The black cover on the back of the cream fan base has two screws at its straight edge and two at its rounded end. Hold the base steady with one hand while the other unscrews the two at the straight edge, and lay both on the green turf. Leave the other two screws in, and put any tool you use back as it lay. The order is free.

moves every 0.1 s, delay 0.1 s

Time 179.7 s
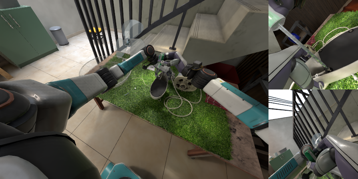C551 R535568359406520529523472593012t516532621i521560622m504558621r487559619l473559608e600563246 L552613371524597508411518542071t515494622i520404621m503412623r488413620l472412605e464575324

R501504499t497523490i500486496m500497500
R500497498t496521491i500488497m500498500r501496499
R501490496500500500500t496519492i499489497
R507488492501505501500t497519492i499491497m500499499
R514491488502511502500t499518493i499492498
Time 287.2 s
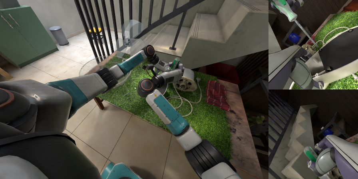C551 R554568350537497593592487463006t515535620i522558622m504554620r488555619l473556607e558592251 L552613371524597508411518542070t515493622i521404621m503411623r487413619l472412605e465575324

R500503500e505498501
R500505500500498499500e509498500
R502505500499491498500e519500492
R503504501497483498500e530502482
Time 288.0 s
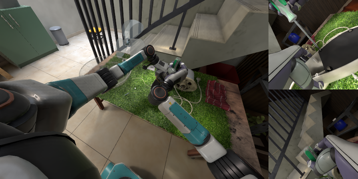C551 R554568351504497600598481496006t516535620i522558622m504554620r488555618l473556607e576590242 L552613371523597508411518542070t515493622i521404621m503411623r487413619l472412605e465575324

R502504501496465494500e532497461
R502504502496465494500e528493469
R502504502497466495500t499526488i498486496m501494497e526489478
R502504502497467495500e525483488
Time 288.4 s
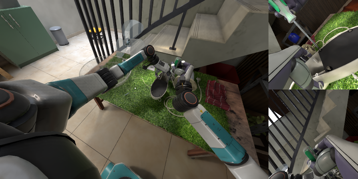C551 R553568351455504589586474545007t516535621i522559622m504554620r488555618l473556607e590589228 L552613371523597508411518542070t515493622i521404621m503411623r487413619l472412605e465575324

R502504502497469495500e525475498
R502504502497472496500 Lt502487499i500505501m501508499
R502504502497475496500
R502504502498476496500
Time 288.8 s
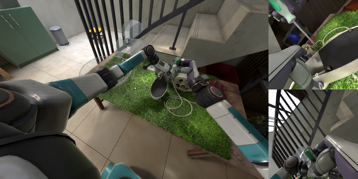C551 R552568351421511561556472578007t516534621i521558622m505554620r488554618l473556607e600579227 L552613371523597509411518542070t515493622i521404621m503411623r487413619l472412605e465575324

R501504501498477496500
R501504502497477496500
R501504502497476496500
R500505502497475496500
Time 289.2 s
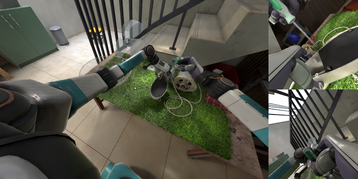C551 R552569351405517527521472594007t516534621i521558622m505554620r488554618l473556607e605564238 L552613371523597509411518542070t515493622i521404621m503411623r487413619l472412605e465575324

R499505503497473495500
R499505503497473495500
R499505502498475496500
R499505500498480496500
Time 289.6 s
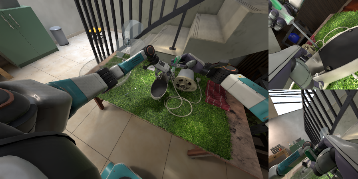C551 R551569351403523489483475595007t517534621i521558622m505554620r488554618l473556607e596555256 L552613371523597509411518542070t515493622i521404621m503411623r487413619l472412605e465575324

R499505499499488497500
hold
R500505499
hold
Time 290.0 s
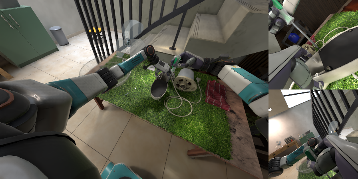C551 R551569351406525476470476592007t517534621i521558622m505554620r488554618l473556607e591552262 L552613371523597509411518542070t515493622i521404621m503411623r487413619l472412605e465575324

R499504499 Lt501483499i500507502m501509500
R499501498 Lt502473496i500512502m501512499r500503501
R500497498t498526487i500488496 Lt502471496i500514502
R500493498 Lt502470495m501513498r500504500l500501500
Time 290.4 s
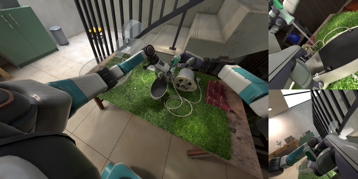C551 R551568350406525475469477592007t515534621i521558622m505554620r488554618l473556607e592552262 L552613371523597508411518542069t515493622i521405621m504412623r487414620l472412605e465575324

R498488497 Lr500503500
R498485496
R499484494501499499500i499490497
R499489488504497496500
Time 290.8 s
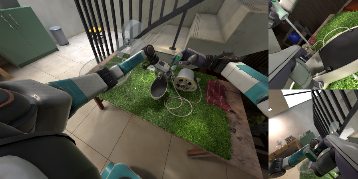C551 R551563349407526475469476592007t513534621i522557622m505554620r488556619l472556607e595550259 L552613371524597508411518542069t515493622i521405621m504412623r487414620l472413605e464575324

R498496481507496492500t502527488
R498501475509495490500
R499504472511494488500 Lt501477497i499510502m500510499
R500506471512494488500 Lt500492500i500503501m500503500r500501500
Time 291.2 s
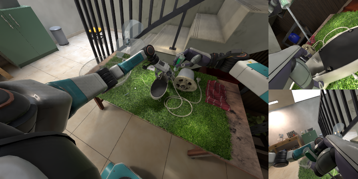C551 R550563339414543473458470586007t513534621i522557622m505554620r488556619l472556607e603548252 L552613371524597508411518542069t515493622i521405621m504412623r487414620l472413605e465575324

R500507471512493488500t503527487r501496498 Lt500501500i501500500m500499500r500499500
R501508472511493488500 Li501500500l500499500
R503509474511492488500 Lm500499500r500498500
R506511476511492488500 Lt501500500i500499500m500499500l500498499
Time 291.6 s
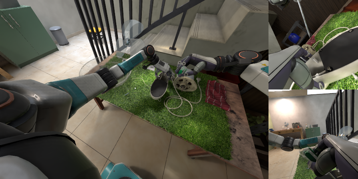C551 R551568327426562474444465575007t514534621i522558622m505554620r488556618l472556607e610546243 L552613371524597508411518542073t515495622i521403621m504410623r487413620l472412605e465575324

R507511477511491489500 Lt500502500i500498499m500497500r500497500l500497499
R509512478511490489500t504527487i498490497r500497499 Lt500506500i500496499m500494500r500493500l500493497
R510513479510490489500 L500499500t500509500i500496499m500491500r500489500l499490496
R512513479510490489500 L499492499t500510500i500495499m500489500r500488500l500492496
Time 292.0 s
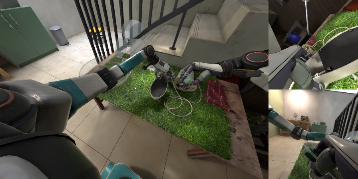C551 R555573318440576476430464562007t514534621i522558622m505554620r488556618l472556607e613544238 L552613371524597508411518542081t515499622i521400620m504406623r487408620l472407603e464575324

R513513480510489490500 L499484497t500509500i500496499m500491500r500489499l500494497
R514514481510488491500 L497475495
R515515481509488491500 L495471491l500498499
R516514482509488491500 L490476479500501500500i500501500
